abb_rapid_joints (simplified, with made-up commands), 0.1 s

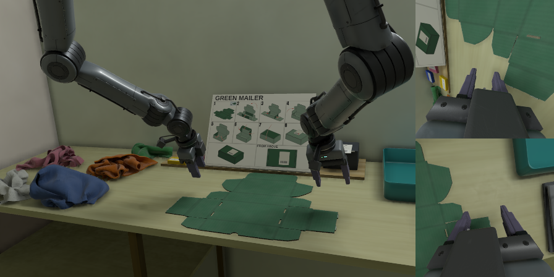R joints 1 24 -34 78 2 -53 35, 443 -268 93, 38 -16 -91, 0 -98 17, 70. L joints 23 30 -73 77 -5 -46 -11, 451 161 94, 47 0 -88, -88 0 -47, 38. Torso joints 724. Base. Camera -650 -366 525, 88 39 -26, 38 -92 -8
T_ROB_R: MoveAbsJ [1.0,24.0,-33.9,78.3,1.6,-53.1,35.2], v10, fine, tool0;
T_ROB_R: g_MoveTo 70.0;
T_ROB_L: MoveAbsJ [22.7,30.2,-73.4,76.8,-4.7,-46.4,-11.0], v10, fine, tool0;
T_ROB_L: g_MoveTo 38.2;
Set_torso [724.3];
Set_base [0.0,0.0,0.0];

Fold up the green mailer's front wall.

T_ROB_R: MoveAbsJ [3.0,21.5,-35.9,69.7,3.3,-47.5,34.7], v400, fine, tool0;
T_ROB_L: MoveAbsJ [22.6,26.0,-75.4,67.6,-1.7,-41.2,-12.2], v400, fine, tool0;
Set_base [0.2,-0.2,0.0];
